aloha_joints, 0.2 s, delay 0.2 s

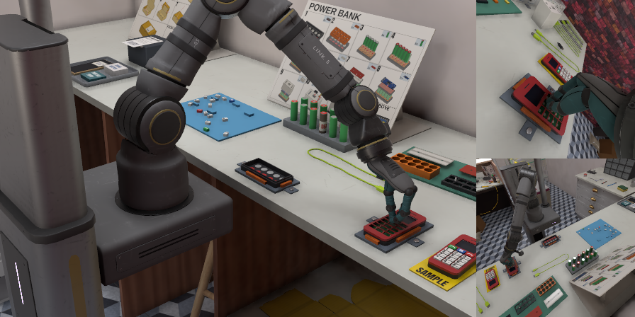R joints 0 31 -40 113 -29 24 83, 378 -322 35, 0 0 -100, -1 -100 0, 0, tips 12 34 104, 17 42 105, 3 41 105. Torso joints 506. Base. Camera -480 -923 640, 56 70 -44, 78 -63 0
[0.001, 0.544, -0.701, 1.971, -0.504, 0.423, 1.451, 0.00, 0.012, 0.034, 0.104, 0.017, 0.042, 0.105, 0.003, 0.041, 0.105, 0.506, 0.000, 0.000, 0.000]

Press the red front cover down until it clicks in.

[0.010, 0.572, -0.696, 1.968, -0.499, 0.400, 1.458, 0.00, 0.013, 0.038, 0.103, 0.017, 0.039, 0.104, 0.003, 0.040, 0.104, 0.506, 0.000, 0.000, 0.000]
